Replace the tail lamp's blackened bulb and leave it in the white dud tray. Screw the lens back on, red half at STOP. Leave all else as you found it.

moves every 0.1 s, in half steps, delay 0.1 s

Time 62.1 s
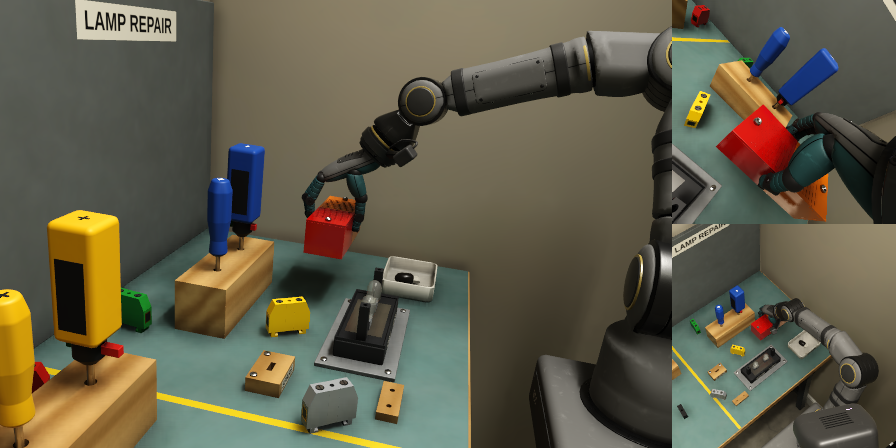C519 R510565448499600500403499523050t513508605i520571605m505571605e607499421

R540504408
R540504408
R538502410
R537500408
R536498413t500521496i500490499
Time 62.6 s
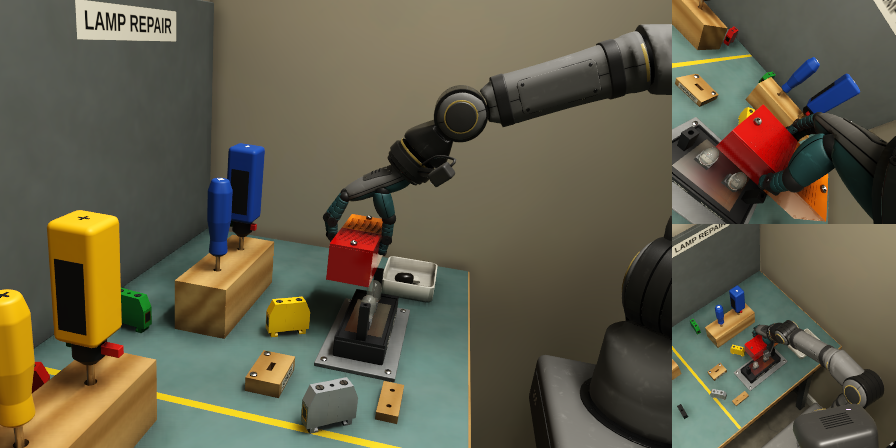C519 R518566428500600500403500523050t513508605i520571605m505571605e616496409

R526498441
R513498469
hold
R498500499
hold
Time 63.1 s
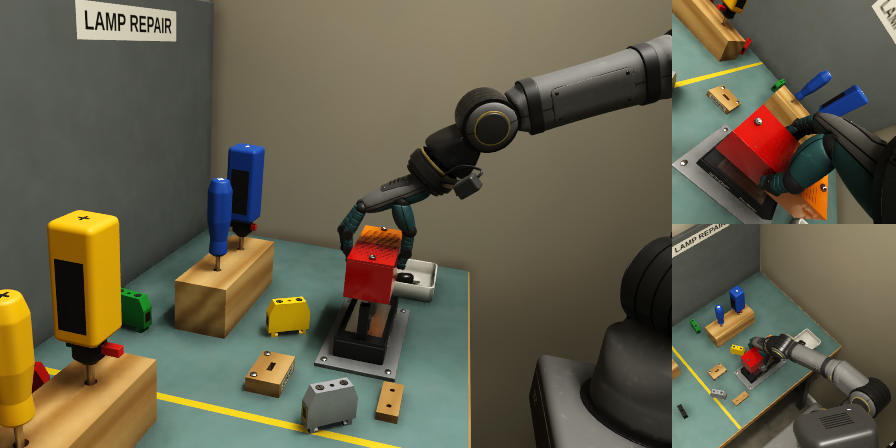C519 R522566418500600500403500523050t512508604i520571605m506571605e623497406

R499502502
R499518502500502500500
R497536500501502498500
R497550500
R497552500501502498500
R500542500
